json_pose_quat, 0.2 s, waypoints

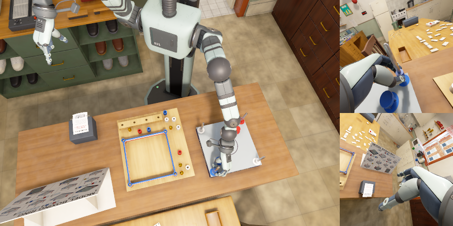R 519 -216 534, 0 0 -100, 100 0 0, 61, tips 13 -11 103, 13 89 104, 5 36 63, -8 34 55. L 594 453 77, 40 -30 -87, -66 -75 -4, 15, tips 12 -26 104, 20 -53 105, 5 -53 105, -9 -36 46. Base. Camera 829 333 1137, -37 -16 -92, -38 92 -1
{"right": {"position": [0.519, -0.216, 0.534], "rotation": [0.000, -0.707, -0.707, 0.001], "gripper": 0.061, "thumb": [0.013, -0.011, 0.103], "index": [0.013, 0.089, 0.104], "middle": [0.005, 0.036, 0.063], "ring": [-0.008, 0.034, 0.055]}, "left": {"position": [0.594, 0.453, 0.077], "rotation": [0.071, 0.902, -0.345, 0.248], "gripper": 0.015, "thumb": [0.012, -0.026, 0.104], "index": [0.020, -0.053, 0.105], "middle": [0.005, -0.053, 0.105], "ring": [-0.009, -0.036, 0.046]}, "base": [0.000, 0.000, 0.000]}

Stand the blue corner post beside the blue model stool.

{"right": {"position": [0.519, -0.217, 0.534], "rotation": [0.000, -0.707, -0.707, 0.000], "thumb": [0.013, -0.010, 0.103], "middle": [0.005, 0.037, 0.063], "ring": [-0.008, 0.033, 0.056]}, "left": {"position": [0.594, 0.453, 0.072], "gripper": 0.000, "thumb": [0.014, -0.038, 0.101], "index": [0.019, -0.047, 0.103], "middle": [0.005, -0.048, 0.103]}, "base": [0.001, 0.000, -0.001]}
